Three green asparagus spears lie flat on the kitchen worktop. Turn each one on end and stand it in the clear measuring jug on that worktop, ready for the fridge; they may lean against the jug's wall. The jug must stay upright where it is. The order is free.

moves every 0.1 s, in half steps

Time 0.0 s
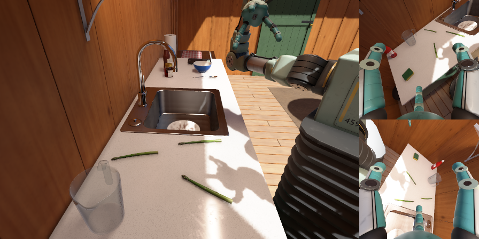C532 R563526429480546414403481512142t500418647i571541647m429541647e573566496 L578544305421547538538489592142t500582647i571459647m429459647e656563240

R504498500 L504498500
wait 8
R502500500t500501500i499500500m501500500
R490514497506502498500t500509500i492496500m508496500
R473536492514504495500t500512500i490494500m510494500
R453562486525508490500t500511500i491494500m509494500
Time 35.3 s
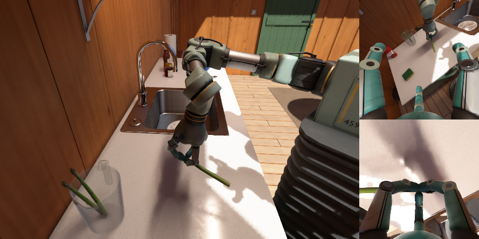C532 R503605364480598503460489591006t500492633i506503633m484509633e519541433 L579544305421547538538489592142t500582647i571459647m429459647e655563240

R432404471523496536500
R426408472523496536500i494497496m506497497
R424412472523498536500
R420416472523498536500
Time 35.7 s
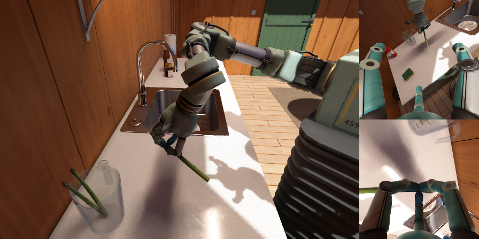C532 R488589359459590516463467587006t500491633i506503633m484509633e520528420 L579544305421547538538489592142t500582647i571459647m429459647e655563240

R417418470523496536500
R415420468523496536500
R415424468523496536500
R413426469523496538500
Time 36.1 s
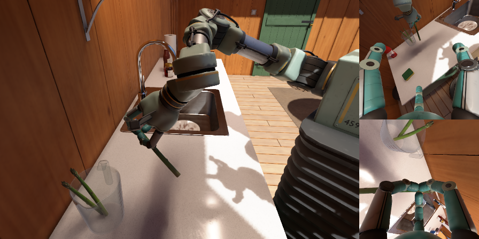C532 R472574354440575527471448580006t500491633i506503633m484509633e523519406 L579544305421547538538489592142t500582647i571459647m429459647e655563240

R411428469523494538500
R409430469523494538500
R407434469523496536500
R405438467523496536500
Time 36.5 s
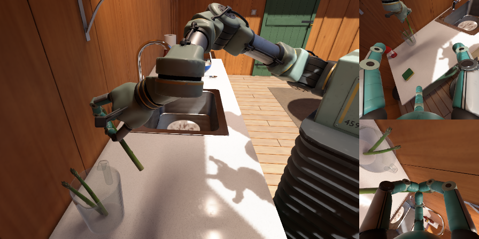C532 R457562349426558534481433572006t500491633i506503633m484509633e526517393 L579544305421547538538489592142t500582647i571459647m429459647e655562240

R413450471519496533500
R430466475516496527500
R455482487510496519500
R480494496
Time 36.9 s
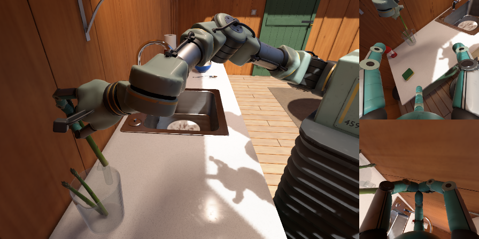C532 R440553344416537539494422562006t500491633i506502633m484509633e528522381 L579544305421547538538489592142t500582647i571459647m429459647e655562240

hold
Ri495498496m505498498
R502498502i495498497m504498498
hold
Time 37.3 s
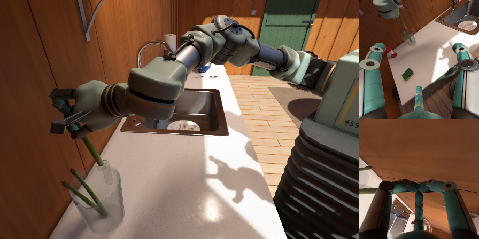C532 R439553344415536538495422562006t500491633i506503633m484509633e527523381 L579544305421547538538489592142t500582647i571459647m429459647e655562240

hold
hold
R502524504
R502552504498500498500
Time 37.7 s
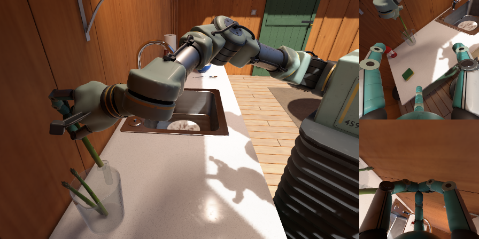C532 R439554343415536538495422562006t500491633i506503633m484509633e527523381 L579544305421547538538489592142t500582647i571459647m429459647e655562240

R502584504496502498500
R500596504496502498500
R500606504496502498500
R502604504496502498500
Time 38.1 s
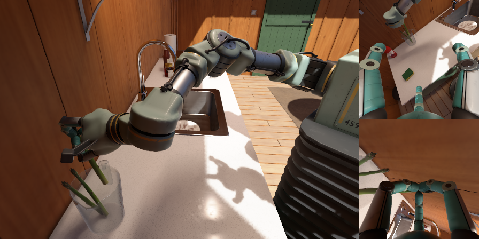C532 R439571344416538538495423564006t500491633i506503633m484509633e525532380 L579544305421547538538489592142t500582647i571459647m429459647e655563240

R502596502496500498500
R504584504
R502568504
R504552504
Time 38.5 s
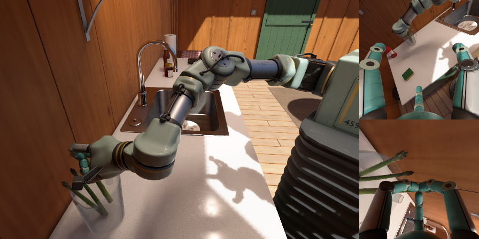C532 R439588344416539538494424565006t500491633i506503633m484509633e523541379 L579544305421547538538489592142t500582647i571459647m429459647e655562240

R502536502
R504524502
R502512502
hold
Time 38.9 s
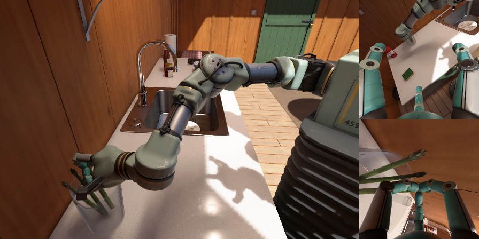C532 R439594344416539538494424565006t500491633i506503633m484509633e523545378 L579544305421547538538489592142t500582647i571459647m429459647e655562240

R502498502
hold
hold
hold
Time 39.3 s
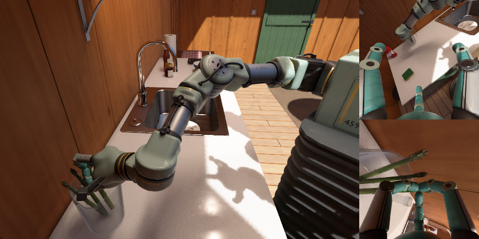C532 R439594344416539538494424565006t500491633i506503633m484509633e523545378 L579544305421547538538489592142t500582647i571459647m429459647e655562240

hold
hold
R504494504
hold
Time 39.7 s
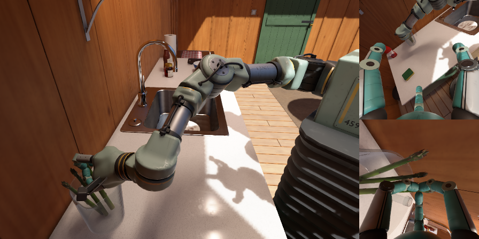C532 R439594344416539538494424565006t500491633i506503633m484509633e523545378 L579544305421547538538489592142t500582647i571459647m429459647e655562240

hold
hold
R502498504t500502498i496498497
Rt500500499i499500498m503499499
